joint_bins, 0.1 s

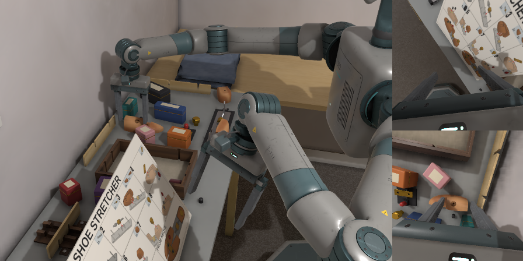R joints 77 32 -73 66 -104 94 -45, 750 -293 56, 0 0 -100, 97 -23 0, 82. L joints 82 62 -65 135 82 -103 121, 501 315 200, 30 5 -95, 75 -63 20, 128. Torso joints 676. Base. Camera 587 1065 905, -4 -83 -55, -100 4 2

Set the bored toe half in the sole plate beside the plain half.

127 128 128 127 128 127 128 163 128 128 128 128 128 128 128 255 128 128 128 128
